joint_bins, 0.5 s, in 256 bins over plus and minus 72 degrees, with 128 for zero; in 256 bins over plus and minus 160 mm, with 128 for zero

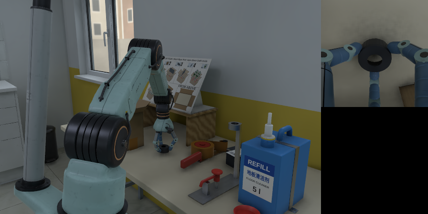R joints -26 46 76 -6 48 -89, 519 263 31, 1 0 -100, -48 88 0, 47, tips 0 -31 145, 28 16 146, -28 16 146. Torso joints 219. Base. Camera -386 -494 524, 74 63 -24, 65 -76 -1

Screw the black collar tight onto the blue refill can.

135 106 142 131 136 116 58 128 127 129 129 128 129 128 128 128 128 128 128 128
